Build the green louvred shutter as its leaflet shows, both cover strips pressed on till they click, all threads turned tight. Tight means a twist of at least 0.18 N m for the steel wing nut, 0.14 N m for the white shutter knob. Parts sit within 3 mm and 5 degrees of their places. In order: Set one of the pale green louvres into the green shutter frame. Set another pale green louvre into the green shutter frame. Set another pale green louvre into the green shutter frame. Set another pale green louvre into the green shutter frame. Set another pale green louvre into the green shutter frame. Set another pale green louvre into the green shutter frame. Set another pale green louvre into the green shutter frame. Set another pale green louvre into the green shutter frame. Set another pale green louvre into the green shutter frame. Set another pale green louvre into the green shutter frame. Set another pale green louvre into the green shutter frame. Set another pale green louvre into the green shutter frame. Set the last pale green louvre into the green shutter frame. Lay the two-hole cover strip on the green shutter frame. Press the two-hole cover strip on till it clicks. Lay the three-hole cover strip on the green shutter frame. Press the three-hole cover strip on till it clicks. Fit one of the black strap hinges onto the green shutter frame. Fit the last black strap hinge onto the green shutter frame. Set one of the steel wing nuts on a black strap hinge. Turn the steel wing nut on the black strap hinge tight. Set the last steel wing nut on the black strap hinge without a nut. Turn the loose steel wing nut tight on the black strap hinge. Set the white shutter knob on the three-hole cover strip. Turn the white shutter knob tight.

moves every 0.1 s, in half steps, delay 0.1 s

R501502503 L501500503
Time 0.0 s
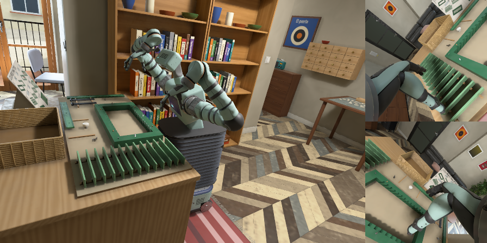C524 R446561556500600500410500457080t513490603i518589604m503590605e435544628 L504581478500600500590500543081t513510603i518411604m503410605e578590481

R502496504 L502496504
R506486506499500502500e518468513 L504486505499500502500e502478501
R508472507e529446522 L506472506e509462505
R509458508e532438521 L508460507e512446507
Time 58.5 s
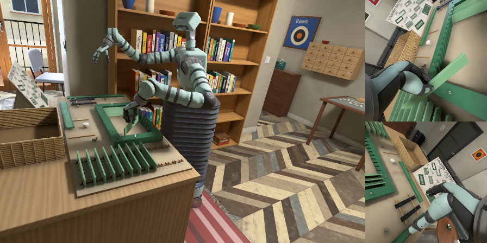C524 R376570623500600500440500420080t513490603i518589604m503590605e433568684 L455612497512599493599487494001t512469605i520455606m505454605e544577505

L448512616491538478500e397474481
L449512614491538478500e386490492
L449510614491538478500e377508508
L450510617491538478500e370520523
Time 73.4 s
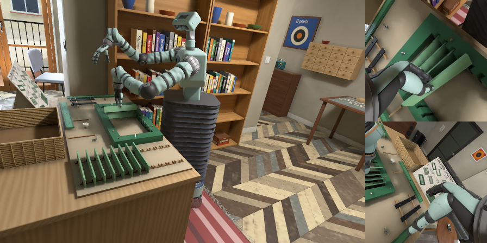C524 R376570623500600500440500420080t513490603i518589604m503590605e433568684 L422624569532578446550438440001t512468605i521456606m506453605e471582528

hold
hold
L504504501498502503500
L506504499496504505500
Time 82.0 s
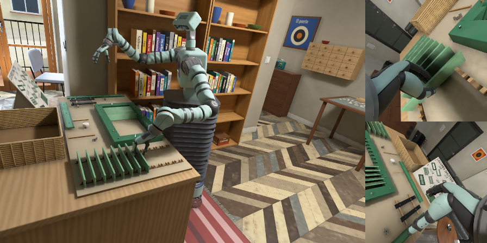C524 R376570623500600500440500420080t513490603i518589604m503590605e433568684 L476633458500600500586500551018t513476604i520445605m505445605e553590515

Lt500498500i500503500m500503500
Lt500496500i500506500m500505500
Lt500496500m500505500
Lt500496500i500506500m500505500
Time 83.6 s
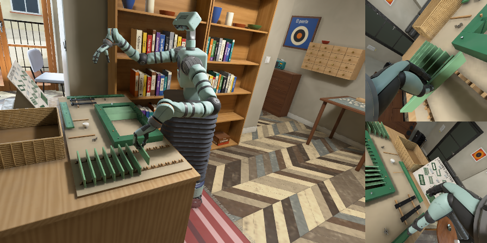C524 R376570623500600500440500420080t513490603i518589604m503590605e433568684 L473620460500600500588500547001t513469604i520455606m505455605e555583512

L436456572500542500500e470482480
L429468585500548497500e462480477
L433478593499548492500e458478476
L441488603495546486500e456472475
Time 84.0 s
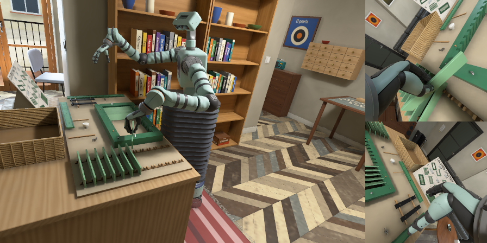C524 R376570623500600500440500420080t513490603i518589604m503590605e433568684 L459612478503600498599497514001t512469604i520455606m505454605e548580507

L449496609493544482500e454466475
L453504612493544480500
L457510615491542478500
L461512616490542477500e419470482
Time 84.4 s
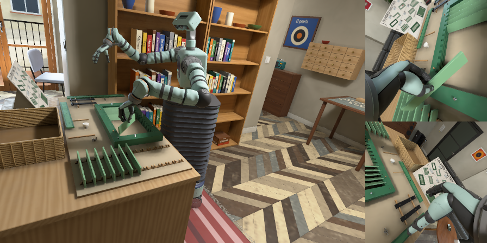C524 R376570623500600500440500420080t513490603i518589604m503590605e433568684 L448613502517598488597481483001t512468604i520455606m505454605e536572502

L461512616490542477500e407478488
L459510614490540477500e394494498
L459510614491540476500e384512511
L461512616491542476500e376522525
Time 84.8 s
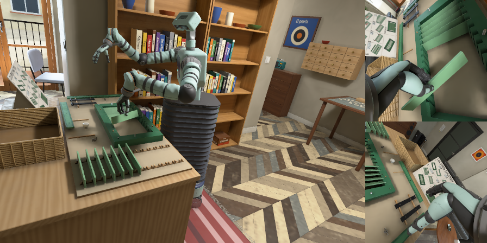C524 R376570623500600500440500420080t513490603i518589604m503590605e433568684 L440615526529592472581461457001t512468604i520455606m505454605e513572502

L461512616490542477500e374524538
L461510616490540477500e373520553
L462510614490540477500e375514564
L467514605490538480500e391510569
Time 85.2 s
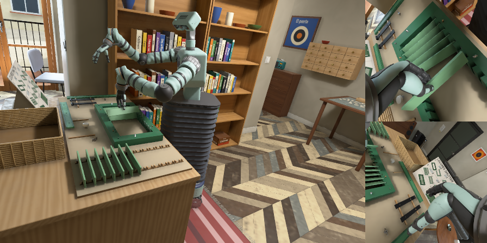C524 R376570623500600500440500420080t513490603i518589604m503590605e433568684 L432617548534583457559445441001t512468604i520455606m505454605e492576509

L473518590492530484500e412510567
L484524555496518489500
L493530522498508496500
L501520506
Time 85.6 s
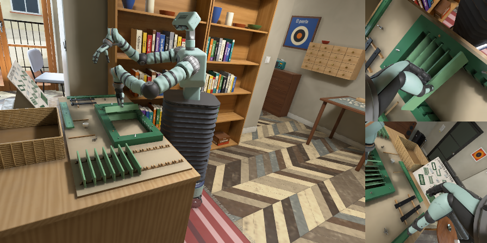C524 R376570623500600500440500420080t513490603i518589604m503590605e433568684 L426623564534576445540436435001t512468604i520455606m505454605e474580524

hold
L502502501
hold
hold
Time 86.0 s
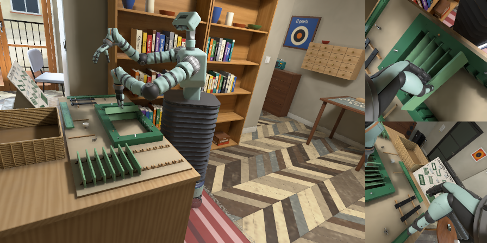C524 R376570623500600500440500420080t513490603i518589604m503590605e433568684 L426624564533577445540436434001t512468604i520455606m505454605e474581524

Lm499507497
L503502500500502503500
L504504498498502509500
L507506498499502512500
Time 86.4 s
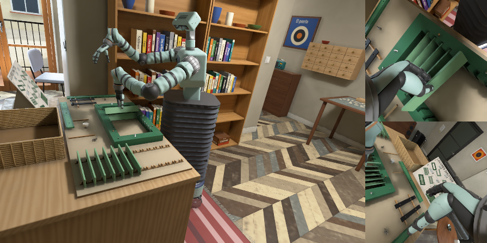C524 R376570623500600500440500420080t513490603i518589604m503590605e433568684 L426624563530578445541437434001t512469604i520455606m505455605e475581523

L507508498499502512500
L504508498498502509500
L505510496
L505510496
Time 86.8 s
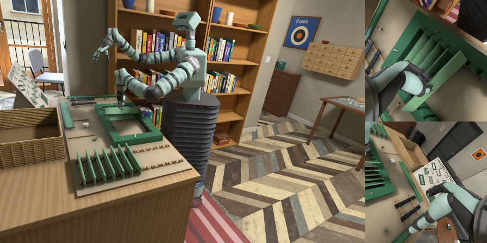C524 R376570623500600500440500420080t513490603i518589604m503590605e433568684 L427626562525579444544439434001t512469604i520455605m505454605e478583522

L505510496
L507506498
L507504500
L506504502
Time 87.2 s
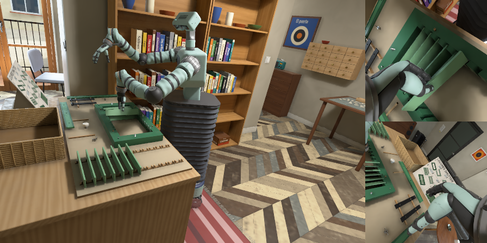C524 R376570623500600500440500420080t513490603i518589604m503590605e433568684 L428627561525579444544439434001t512469604i520455605m505454606e479584521

L503504500502498497500
L501506496504496495500
L501508496504494495500
L501506496502494497500
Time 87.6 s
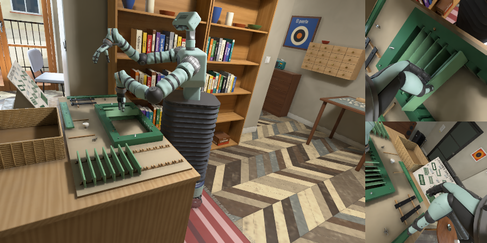C524 R376570623500600500440500420080t513490603i518589604m503590605e433568684 L428628561529579447544439434001t512469604i520455605m505454606e480584521

hold
hold
hold
L504502501512502507500
L506504495524502515500e544524485
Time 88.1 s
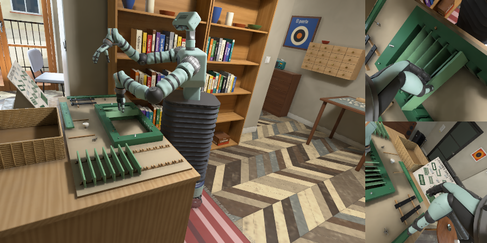C524 R376570623500600500440500420080t513490603i518589604m503590605e433568684 L428628560529581448545441433001t512469604i520455605m505454606e482585520

L507506490527502518500
L510510490528502519500
L511512488530500520500
L508512489528500519500
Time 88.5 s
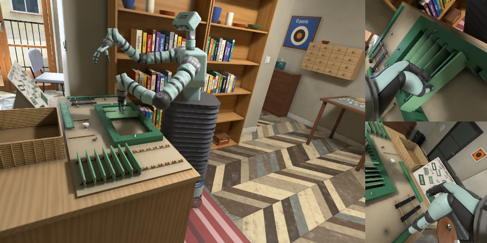C524 R376570623500600500440500420080t513490603i518589604m503590605e433568684 L429630559517593467550463422001t512469604i520455605m505454606e495592516

L507512488527502518500
L507516488527502518500
L507516490522500514500
L506514492516500509500
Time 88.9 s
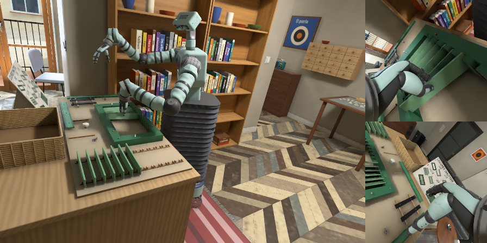C524 R376570623500600500440500420080t513490603i518589604m503590605e433568684 L430632557503599487553487416001t512468603i520454606m505454606e507597516

L503514492t502491497i498509497m500509495
L502514494502500501500
hold
hold
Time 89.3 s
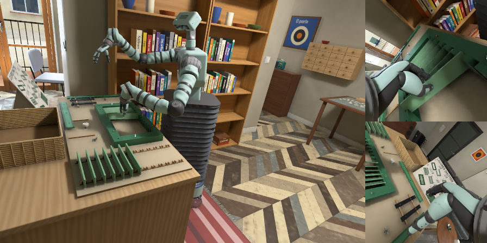C524 R376570623500600500440500420080t513490603i518589604m503590605e433568684 L431632557500600492553493416001t512466603i521452606m505453606e509598516

Lt500496499i499506498m499505497
Lt500501500i500501500m499500500
Li500499500m500499500
Lt500501500i499499500m500499500
Lt500501500i499499499m500498500
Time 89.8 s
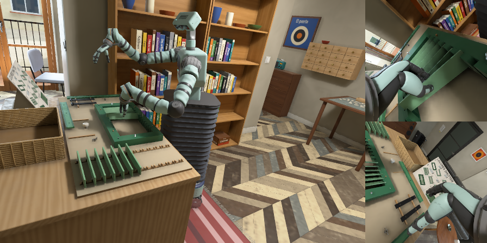C524 R376570623500600500440500420080t513490603i518589604m503590605e433568683 L431633556500600492554493416006t512469603i521450607m505451606e509598516

L503504502t500502500i499499499m500497500
hold
Li500499500
L498492509m501497500
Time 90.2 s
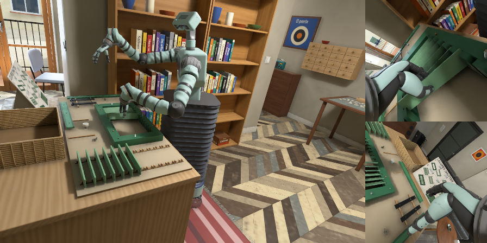C524 R376570623500600500440500420080t513490603i518589604m503590605e433568684 L431633556500600492554493416009t512471603i520449606m505450606e510598516

L494472518e477492498
L497450508500498500500t500499500m501496501e481478488
L506436479500490500500t501500500i500498500m500498500e499460472
L518444443502478501500t501500501i500499500m499500500e529456464
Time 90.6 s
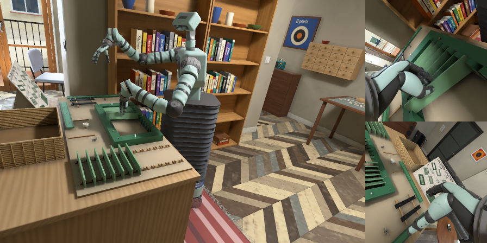C524 R376570623500600500440500420080t513490603i518589604m503590605e433568684 L430625557500600492555493417011t512471603i520448606m506447606e508593513

L530468410503464502500t500501501i500500499e562464467
L535484389503456502500t500502501m500501499e578470473
L537488383502454501500m500501499e576472479
L536488382502454501500e568474486
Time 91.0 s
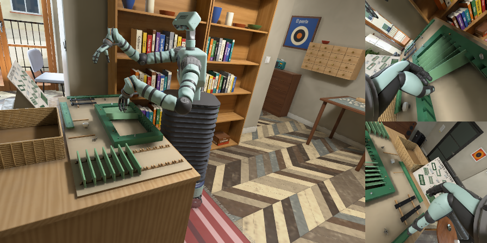C524 R376570623500600500440500420080t513490603i518589604m503590605e433568684 L436618536501600495576496435012t513472604i520448605m505448605e524587507

L535488384502454501500e562476491
L535490384502454501500e554480495
L536490382502452501500e544482498
L537488383502452501500e536482499
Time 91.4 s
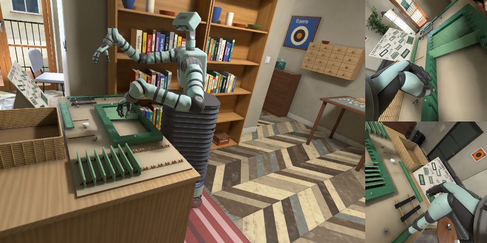C524 R376570623500600500440500420080t513490603i518589604m503590605e433568684 L444615509501600498594498466012t513473604i520448605m505448605e537583506

L537488383500454500500e528484499
L540492383500452500500
L542498384499450502500
L547506388499448502500
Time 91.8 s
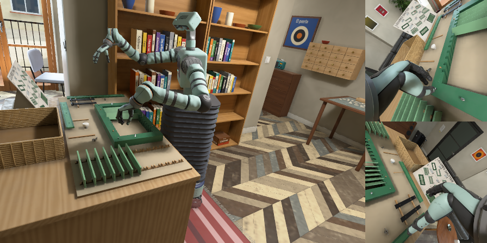C524 R376570623500600500440500420080t513490603i518589604m503590605e433568684 L452612483500600500600500501012t513473604i520448605m505448605e543581506

L553516392500448500500
L555524399498450499500
L554532411497452500500e505510506
L543538435497462500500e500516507
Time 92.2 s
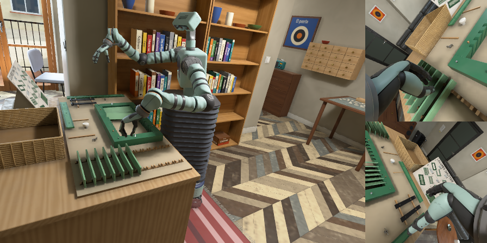C524 R376570623500600500440500420080t513490603i518589604m503590605e433568684 L463615460500600501592500539012t513473604i520448605m505448605e546582508

L524540468498480499500e495516506
L508532489497492498500
L504518498
hold
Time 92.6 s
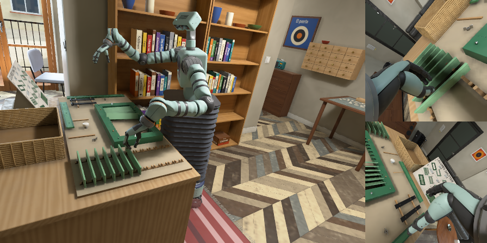C524 R376570623500600500440500420080t513490603i518589604m503590605e433568684 L467622453500600500586500551012t513473604i520448605m505448605e545584509

hold
hold
L490500523498510499500t500495500i500505500m500504500
L477498548498520496500
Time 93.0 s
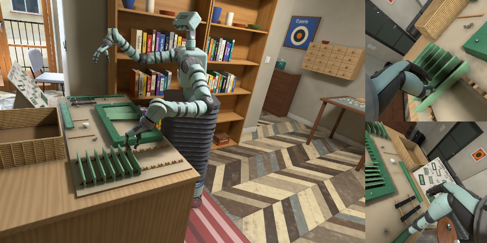C524 R376570623500600500440500420080t513490603i518589604m503590605e433568684 L466623455501600499588500548010t513472604i520449605m505449605e545585509

L466498572499530492500t500495500i500505500m500505500
L456498592499538492500t500495500i500505500m500505500
L451496603499542492500t500496500i500505500m500505500
L447496608498546489500t500496500i500505500m500505500
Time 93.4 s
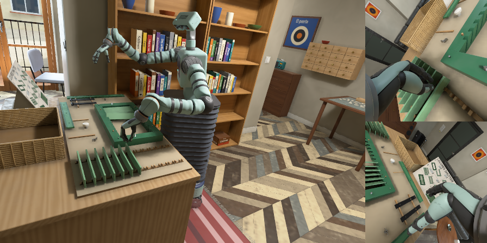C524 R376570623500600500440500420080t513490603i518589604m503590605e433568684 L457622473507600496597494523000t513466605i521455606m505455605e544583508

L445496611498548489500t500496499i499503499m500502499e458492486
L446496612498548489500t501491497i498505498m500504498e450494487
L447496610500546490500e440490487
L446496609500546490500t500496499i499502500m500502500e430492490
